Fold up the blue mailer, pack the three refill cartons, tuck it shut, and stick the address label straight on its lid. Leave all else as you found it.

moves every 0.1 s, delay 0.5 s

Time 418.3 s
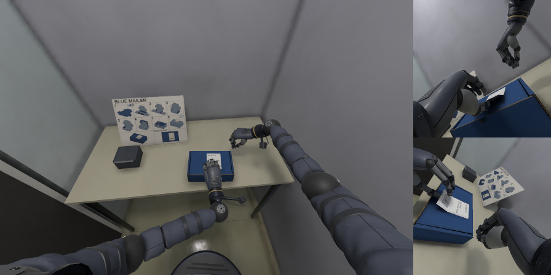C547 R537654384481598507408479533000t515542624i522552626m504550625r488551622l472553609e579600299 L509659354493560580510580441022t515472625i521435625m504435626r487435622l472433609e443631266

R470505491499503498500e497507495
R470505491499503498500
R471504491500503498500
R471505490500503498500
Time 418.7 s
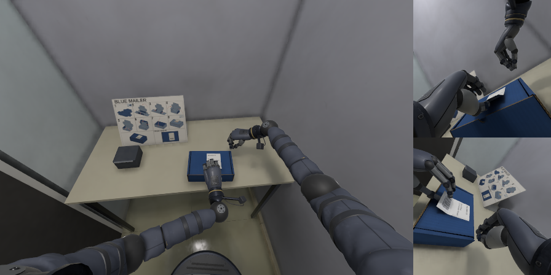C547 R533655383482598507408481534000t515542623i522552626m504550625r488551622l472553609e579601298 L509659354493560580510580441021t515471625i521435625m504435626r487435622l472433609e443631266

R477507491499503499500
R484510493
R492513495
R498513497500500499500
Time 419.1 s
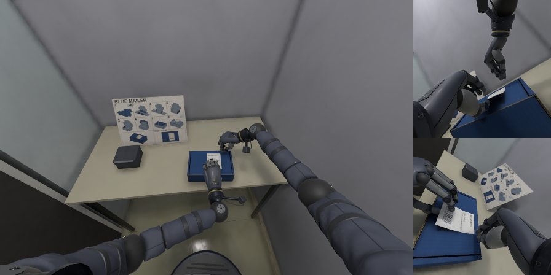C547 R520657379485599506409484539000t515542624i522552626m504550625r488551622l472553609e578604296 L509659354493560580510580441021t515471624i521435625m504435626r487435622l472433609e443631266

R500511499
R500508500 Lt500500501
R500507499t500504499i499496499m500499500
Rt501509497i499493498m500498499
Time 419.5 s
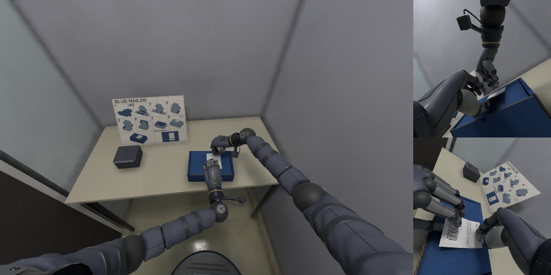C547 R511660375487599506410486542000t515542624i522552626m504550625r488551622l472553609e574607295 L509659355493560580510580441021t515471624i521435625m504435626r487435622l472433609e443631266

R500502499t501511495i499492496m500497498
R500497497
R500494493t502511496i499492497
R500493488
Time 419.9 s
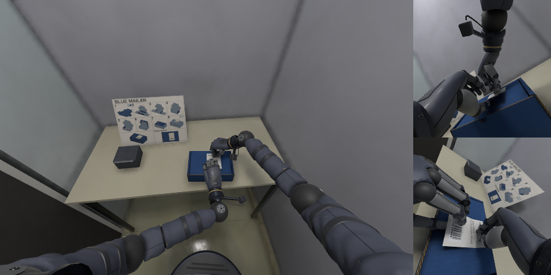C547 R511664375488599506410486542000t515543623i522552626m504550625r488551622l472553609e573608295 L508659355493560580510580441021t515472624i521435625m504435626r487435622l472433609e443631267

R501498487i499491497 Lt500500499
R500502491
R500506495
R500508498
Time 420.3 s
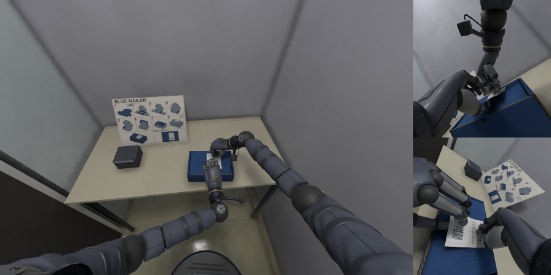C547 R511663374488599506410486542000t514544622i521551625m504549625r488551622l472553609e573609293 L509659354493560580510580441021t515472625i521435625m504435626r487435622l472433609e443631266

R500507499
R500506498
Lt499499500
hold
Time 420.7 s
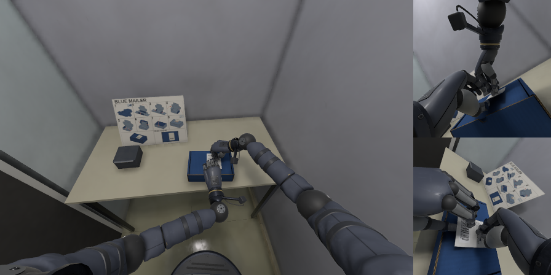C547 R511663370488599506410486542000t514544623i522551626m504550625r488551622l472553609e577611291 L509659355493560580510580441021t515471624i521435625m504435626r487435622l472433609e443631267

hold
L500501500
L500500498
L500500497
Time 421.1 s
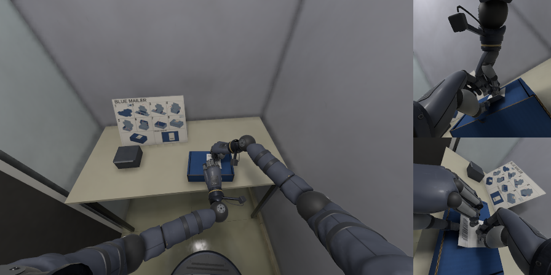C547 R511664369487599506410486542000t514545623i522551626m504550625r488551622l472553609e577611290 L509659355493560580510580441022t515472624i521435625m504435626r487435622l472433609e443631267

L500500496
L500500495
L500500495
L500500496
hold
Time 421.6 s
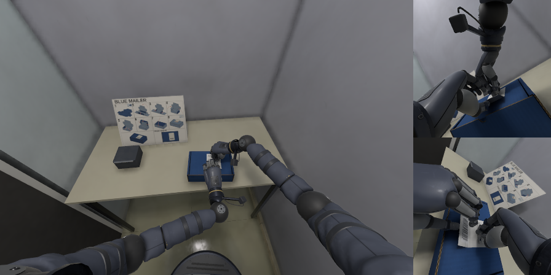C547 R511664369487599506410486542000t514545623i522551626m504550625r488551622l472553609e577611290 L509659354493560580510580441021t515471624i521435625m504435626r487435622l472433609e443631266

L499500500
hold
hold
hold
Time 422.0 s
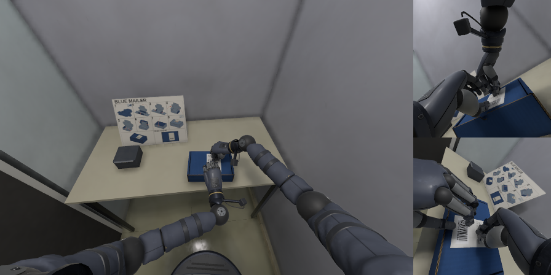C547 R511664369487599506410486542000t514545623i522551626m504550625r488551622l472553609e577611290 L509659352493560580510580441021t515471624i521435625m504435626r487435622l472433609e443632265

hold
hold
L500501501
hold
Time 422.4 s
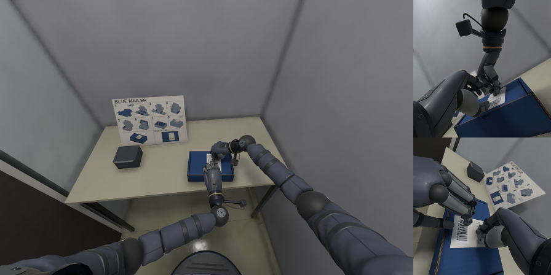C547 R511664369487599506410486542000t514545623i522551626m504550625r488551622l472553609e577611290 L509659351493560580510580441021t515471624i521435625m504435626r487435622l472433609e442632265

hold
R500503499 L500498497t500505500i500495500m500496500r500495500l500495500
R500500498 L500495493t500513500i500487500m500487500r500488500l500487500
R500496497 L497490487t501521500i500479500m500480500r501485501l499479500
R500493495 L493484481t501525500i500475500m500475500r501480501l500479498
R500493490 L486479478t501524500i500474500m500476500r500477500l500480495
R499497486 L479476479500501500500t500521499i500482500m500478500r500478499l501485494
R500502487 L471477484498504501500t500514498i500491499m500486499r500485499l500488494
R500505491 L464481489495506501500i500496498r500491499e452491493
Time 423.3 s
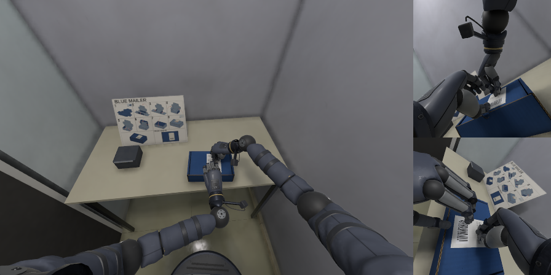C547 R511664368488599506410487541000t514545623i522551626m504550625r488551622l472553609e577611289 L509657349493560580510580441037t515479624i521427625m504427626r487427622l472425610e442632263

R500508495 L460485493493508501500r500495500e446486497
R499508498 L458487495493509501500e443480497
R499505499t502507498i498493497m500498499 L457488496492510501500r500498500e442474498
R500502499t501503499i499495498m500497500r500496500l500496500 L457488496492510501500e442467499
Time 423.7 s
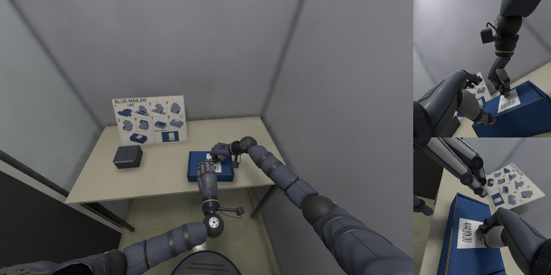C547 R511662364488599506410486542000t514545623i522551626m504550625r488551622l472553609e580612287 L501648340494561579509579440096t515508624i521397625m504398626r488401622l472400605e433633257

R500497498 L458488496492510502500e444461500
R501493496 L460488496492509502500e448455500
R500492491t501505499i499494498m500499499r500503500l501503500 L468489497494507501500
R500495486t502507498 L477492498496505500500
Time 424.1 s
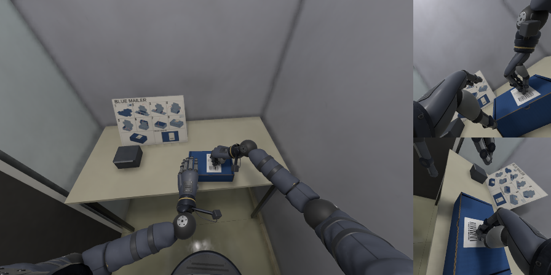C547 R511664362488599506410486542000t514545623i522551626m504550625r488551622l472553609e581614285 L484641337503569573499573431096t515512623i521399626m504394625r488394622l472398604e410627255

R501500486t502508497i499493497m500499498 L488496499
R501504489l500501500
R500507493t502509496i499492496m501497498
R500509496t502510496i499491497
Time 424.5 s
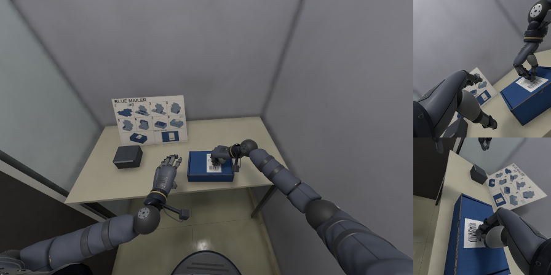C547 R512662360488599506410487542000t514543623i522551626m504549625r488547622l472549609e583614284 L467636334511577563487564424096t515512623i521399626m504394625r488393622l472398604e385610254

R500507499t502507498i499493498m500498500
Rt501499500i499497499m500499500
R500498499t501505499i499494498m500498500
R500493498t502510496i498491496m500497498
